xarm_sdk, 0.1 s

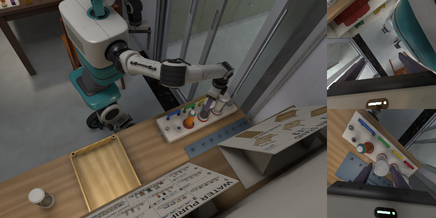R 354 -551 185, 0 -1 -100, 93 37 0, 68. L 241 -40 228, 0 0 -100, -84 54 -1, 128. Base. Camera -310 -859 1164, 38 36 -85, 78 -62 9
right.set_servo_cartesian([354.2, -551.3, 185.0, -179.9, 0.3, 112.0])
right.set_gripper_position(453)
left.set_servo_cartesian([241.3, -40.2, 227.5, -179.7, -0.1, -122.4])
left.set_gripper_position(850)
base.move(0.0, 0.0, 0.0)

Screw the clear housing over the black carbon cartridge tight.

right.set_servo_cartesian([353.8, -550.6, 184.7, -179.9, 0.3, 138.5])
left.set_servo_cartesian([241.3, -40.1, 227.5, -179.7, 0.0, -122.4])
